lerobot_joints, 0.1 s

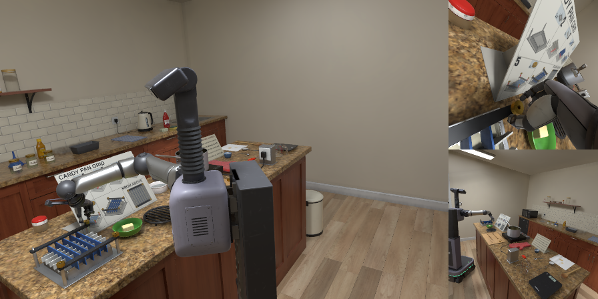R joints 101 56 72 82 -114 -102 122, 522 -380 94, 0 0 -100, -15 -99 0, 22, tips 12 16 104, 12 63 105, 5 38 58, -8 35 52. Torso joints 825. Base. Camera 25 824 657, -8 -96 -26, -99 10 -8
{"j1.pos": 100.5, "j2.pos": 55.8, "j3.pos": 71.6, "j4.pos": 81.7, "j5.pos": -113.6, "j6.pos": -101.7, "j7.pos": 122.3, "grip.pos": 27, "thumb_x.pos": 12.5, "thumb_y.pos": 15.8, "thumb_z.pos": 104.3, "index_x.pos": 12.5, "index_y.pos": 63.1, "index_z.pos": 105.5, "middle_x.pos": 5.0, "middle_y.pos": 37.8, "middle_z.pos": 58.2, "ring_x.pos": -8.1, "ring_y.pos": 34.7, "ring_z.pos": 52.2, "t1.pos": 825.5, "forward.pos": 0.0, "left.pos": 0.0, "turn_left.pos": 0.0}

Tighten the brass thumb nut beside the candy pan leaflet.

{"j1.pos": 101.7, "j2.pos": 58.6, "j3.pos": 70.7, "j4.pos": 86.1, "j5.pos": -116.0, "j6.pos": -98.2, "j7.pos": 116.8, "grip.pos": 27, "thumb_x.pos": 12.1, "thumb_y.pos": 15.5, "thumb_z.pos": 104.4, "index_x.pos": 12.5, "index_y.pos": 63.0, "index_z.pos": 105.8, "middle_x.pos": 5.0, "middle_y.pos": 37.3, "middle_z.pos": 60.9, "ring_x.pos": -8.1, "ring_y.pos": 33.7, "ring_z.pos": 55.0, "t1.pos": 825.5, "forward.pos": -0.3, "left.pos": -0.1, "turn_left.pos": 0.0}
